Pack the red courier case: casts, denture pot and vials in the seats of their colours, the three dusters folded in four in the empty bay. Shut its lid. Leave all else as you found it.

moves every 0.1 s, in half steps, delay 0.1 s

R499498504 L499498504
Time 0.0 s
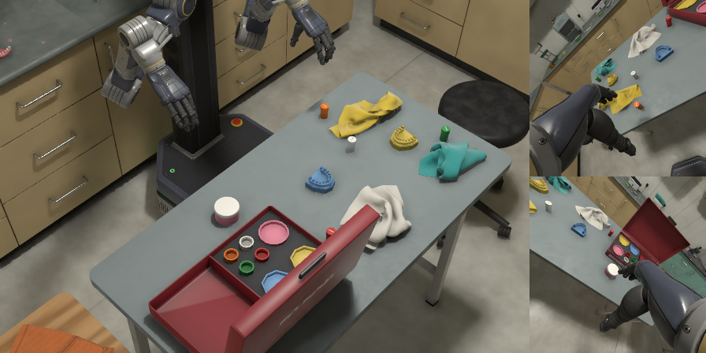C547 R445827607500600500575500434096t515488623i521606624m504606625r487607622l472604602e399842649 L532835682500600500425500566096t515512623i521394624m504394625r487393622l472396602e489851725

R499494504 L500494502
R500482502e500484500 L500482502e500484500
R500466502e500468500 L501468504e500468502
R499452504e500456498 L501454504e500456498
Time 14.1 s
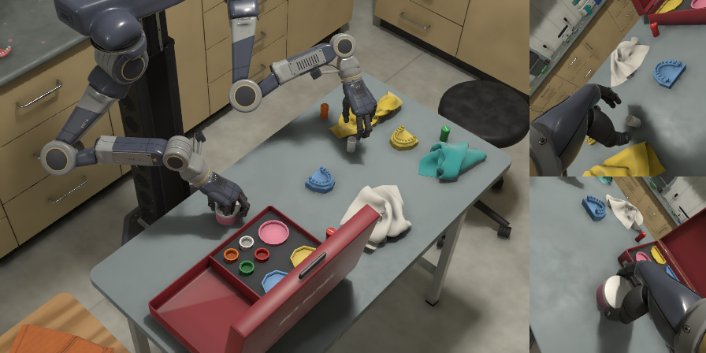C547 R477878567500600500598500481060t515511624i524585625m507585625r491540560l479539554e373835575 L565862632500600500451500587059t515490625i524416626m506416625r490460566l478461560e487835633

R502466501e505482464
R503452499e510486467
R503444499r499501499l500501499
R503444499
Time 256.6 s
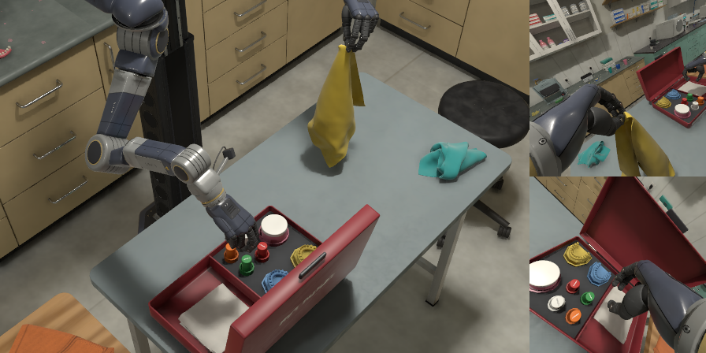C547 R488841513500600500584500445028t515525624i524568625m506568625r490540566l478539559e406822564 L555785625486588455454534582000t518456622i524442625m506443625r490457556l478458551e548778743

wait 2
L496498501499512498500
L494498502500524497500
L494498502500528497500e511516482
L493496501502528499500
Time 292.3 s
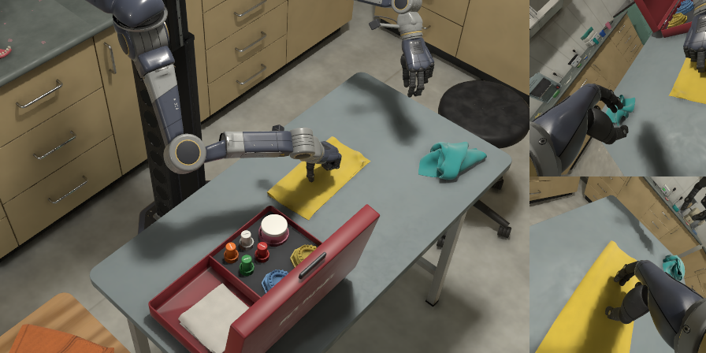C547 R540880605499600500565501576052t515513624i524580625m506581625r490540566l479540559e453817559 L603840649504599486476514596033t515478624i524429625m506429625r490460566l479461559e542809732

R498502501
hold
Rt500503500i500499500
Rt501511499i500496500m500496499r500500499l500500499
Rt501519497i499492499m500492498r500500497l500500497
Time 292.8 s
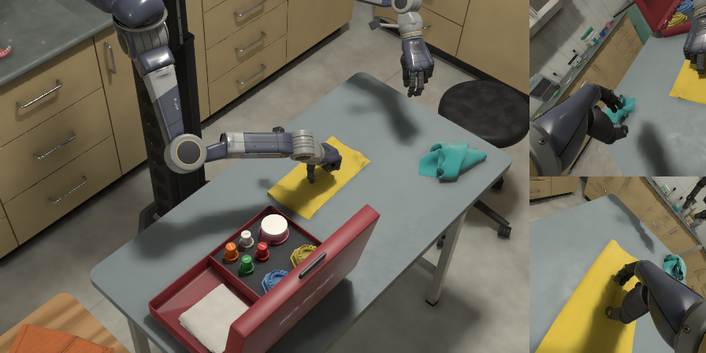C547 R540882605500600500565500576052t515514624i524580625m506580625r490540566l479540559e453817560 L603840649504599486476514596033t515478624i524429625m506429625r490460566l479461559e542809732

Rt502522496i499489499m500489498
Rt501517496i499489498m500490498r500500497l501501498
Rt501512497i500491499m500492499r500500497l501501498
Rt500508498i500493499m500493499r500500497l501501498
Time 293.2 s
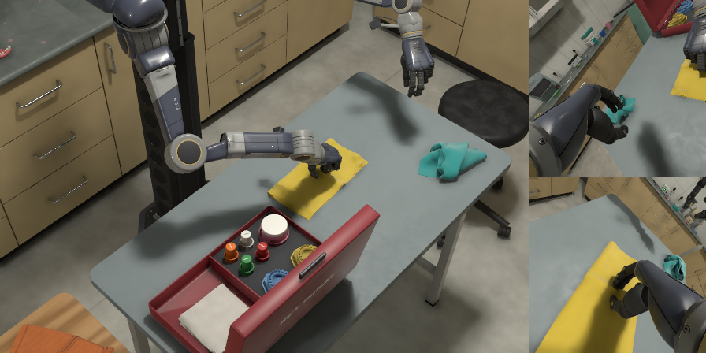C547 R540882605500600500565500576018t516536621i523569624m506569623r490540563l479540556e453817560 L603840649504599486476514596033t515478624i524429625m506429625r490460566l479461559e542809732

Rt500506499i500494500m500494500r500500497l500500498
Rt500505499i500495499m500495499r500500497l500500498
R497498500t500504499i500495499m500495499l500500498
R497496500t500505499i500495499m500495499r500501498l500501498
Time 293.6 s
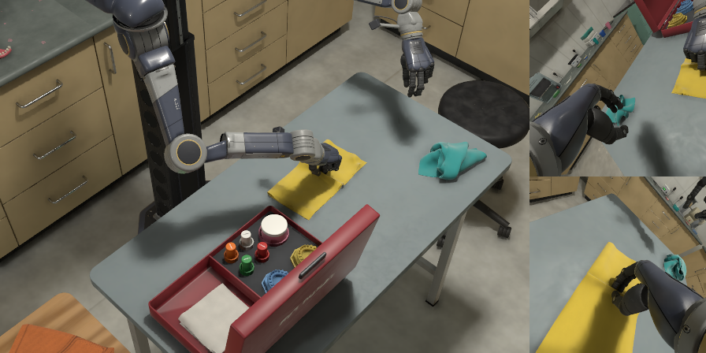C547 R540882605500600500565500576002t517544619i523561623m506561622r490540559l479541554e453817560 L603840649504599486476514596033t515478624i524429625m506429625r490460566l479461559e542809732

Ri499495499
Rt500506498i499495499m499496499r500501499l500501499
Rt500507498i499494499m499495499r499501499
Rl500500499
Rt501508497i500493498m500495499r500501499
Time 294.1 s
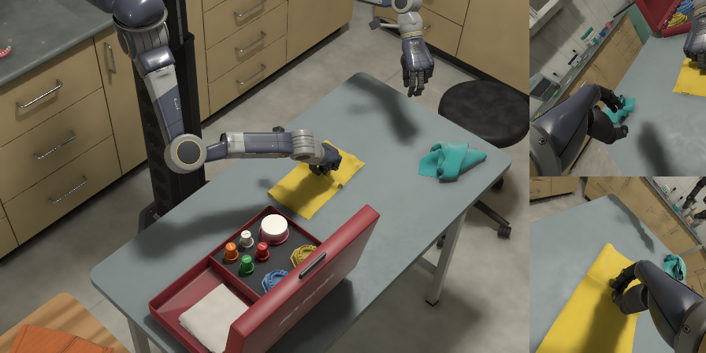C547 R540881605500600500565500576000t516545620i523559624m506558622r490541557l478542551e453817560 L603840649504599486476514596033t515478624i524429625m506429625r490460566l479461559e542809732

Rt501509497m500495499r500501499
Ri499493498r500502499
Rt500510497i499492498m500495499
Rt500510496m500495498
Rt500511495i499491497m500494498
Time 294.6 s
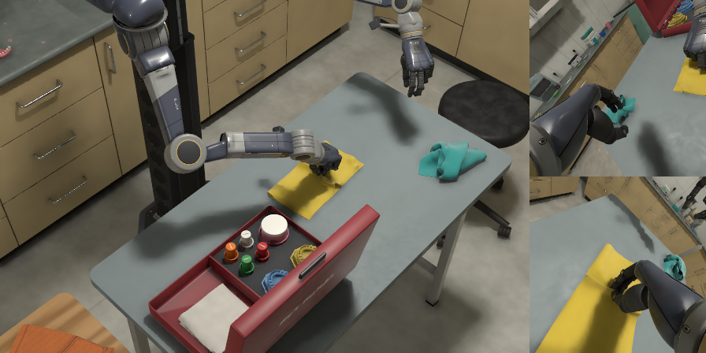C547 R540881605500600500565500576000t517545621i524558625m506556623r490543556l478542551e453817560 L603840649504599486476514596033t515478624i524429625m506429625r490460566l479461559e542809732

Rt500511495
Rt500506498i499493498m500496499r500499502l500499501
Rt499495502i499500500m500502501r500499504l501498505
R495498497t498488503i500503501m500506502r500497507l501498507
R492498494498498501500t498486503i500505501m500507502r500498507l501499506
R492498494t499486501i500507500m500509501r500499505
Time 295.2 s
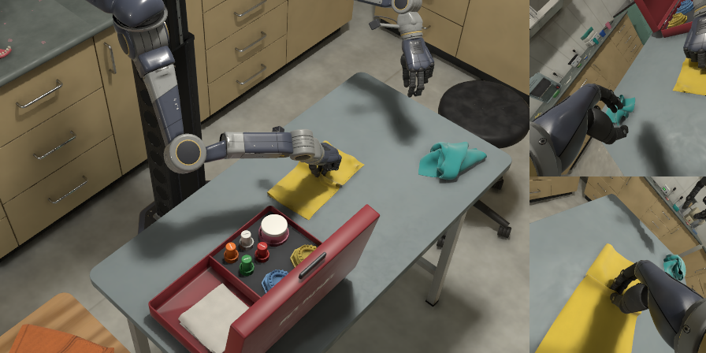C547 R540881604499600500564501576007t516537624i524559625m506559625r490541562l479539556e453817560 L603840649504599486476514596033t515478624i524429625m506429625r490460566l479461559e542809732

R492498494497500503500t500495500i500503500m500503500l500500502
R492498494t500494500i500506500m500506500r500500502
R492498494496500501500t500497500i500504500m500503500
R492498494t500493500i500507500m500507500
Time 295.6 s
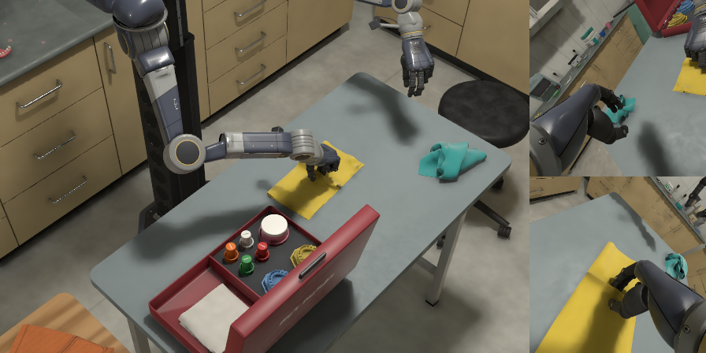C547 R539881603498600498564503577024t515527624i524566626m506567625r490540566l479539559e453816559 L603840649504599486476514596033t515478624i524429625m506429625r490460566l479461559e542809732

R492498494498500501500
R493500495504500499500
R495502497509500492500e484508500
R496502498511500491500
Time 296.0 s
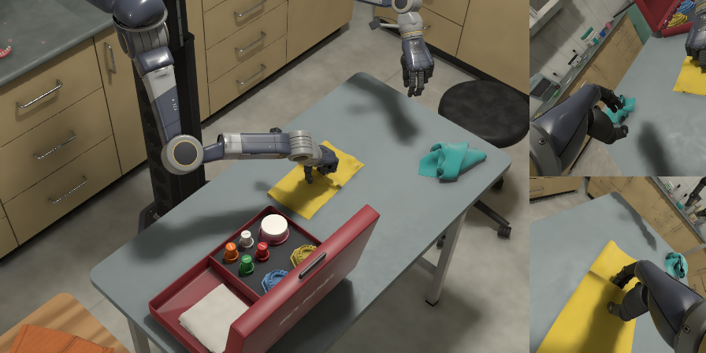C547 R538881602498600499564502577035t515522624i524572626m506572625r490540566l479539559e452817559 L603840649504599486476514596033t515478624i524429625m506429625r490460566l479461559e542809732

R496502498511500491500
hold
hold
R498502501502500499500
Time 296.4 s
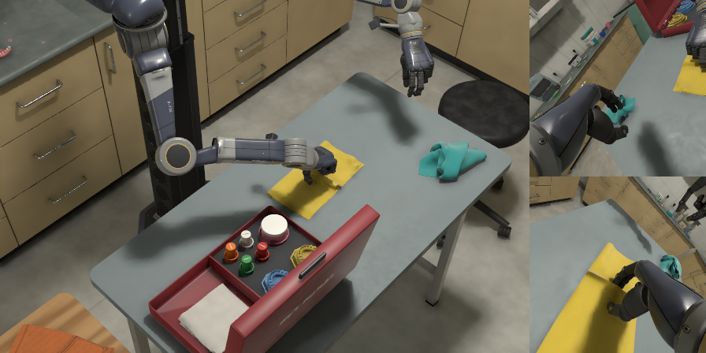C547 R538881602504600504564494577036t515522624i524572626m506572625r490540566l479539559e448819559 L603840649504599486476514596033t515478624i524429625m506429625r490460566l479461559e542809732

hold
R497502500
hold
Rt499500501
R497500500i500499500
R498500501502500499500t500508499i500496499m500496499r500500499
